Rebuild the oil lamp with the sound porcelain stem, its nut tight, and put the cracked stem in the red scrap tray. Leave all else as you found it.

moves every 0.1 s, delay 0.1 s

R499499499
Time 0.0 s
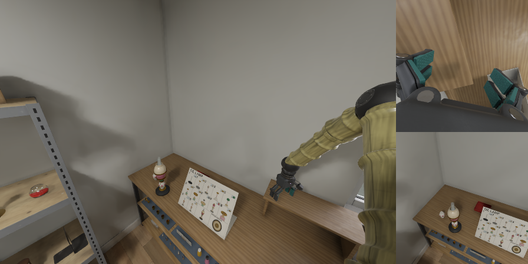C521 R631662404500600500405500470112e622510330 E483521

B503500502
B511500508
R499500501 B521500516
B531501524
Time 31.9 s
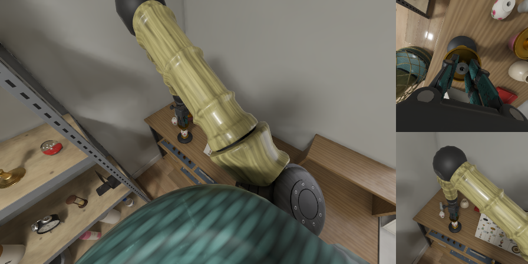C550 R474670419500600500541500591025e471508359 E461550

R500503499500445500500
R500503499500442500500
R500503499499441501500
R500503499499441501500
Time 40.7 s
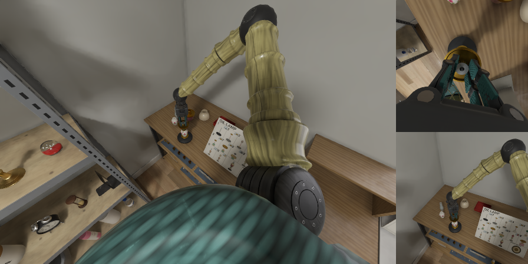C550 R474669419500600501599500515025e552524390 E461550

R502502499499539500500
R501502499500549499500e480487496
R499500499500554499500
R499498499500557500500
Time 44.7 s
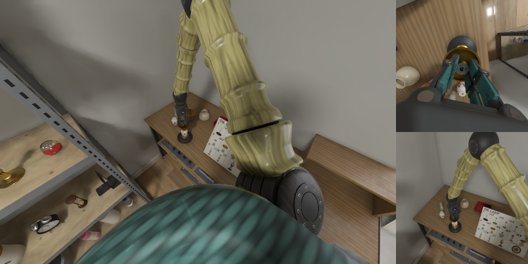C550 R474669419500600500412500452025e510505376 E461550

R501501499500441500500
R501501499500441500500
R501501499500440500500
R501502499500441500500
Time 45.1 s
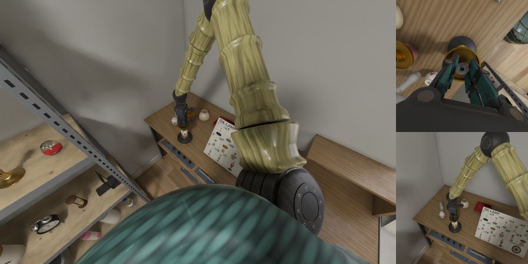C550 R474669418500600500482500402025e525509382 E461550

R501502499500441500500
R501502499500440500500
R501502499500440500500e539522512
R502502499500442501500
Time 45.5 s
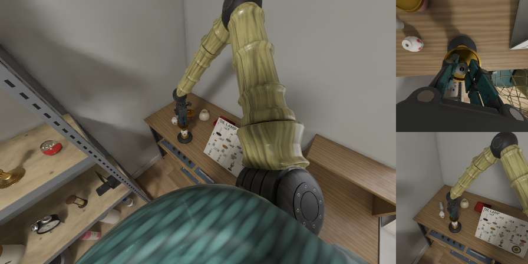C550 R474669419501600501566500424025e541516387 E461550

R502502499499444501500
R502502499500447500500
R502502499500455500512
R501502499500485500500e508508502
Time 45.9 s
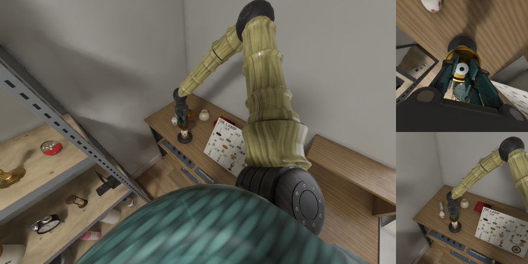C550 R474669419500600500600500503028e551523389 E461550

R501502499500521500500
R499499499500543500500
R498498499500553500500
R499498499500557500500e475482493
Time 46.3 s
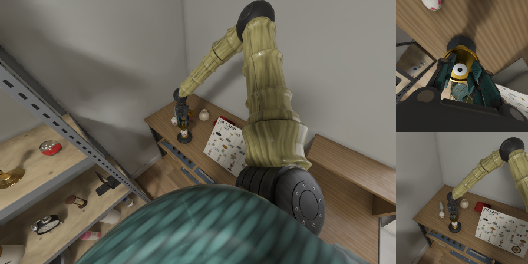C550 R474669418500600500593500462037e544519388 E461550

R500499499499558500500
R500500500499558500500
R499500501500559500500
R498499500500559499500
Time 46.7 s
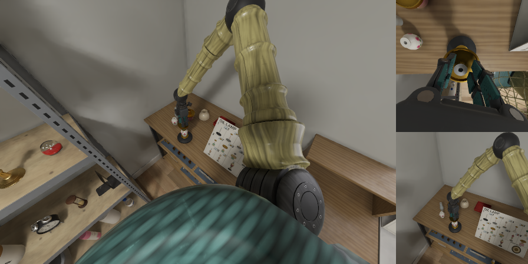C550 R474669418499600500530500405037e531511384 E461550

R499498498500559499500
R500498499500559500500e467488488
R500499500500559500500
R500500500499558500500
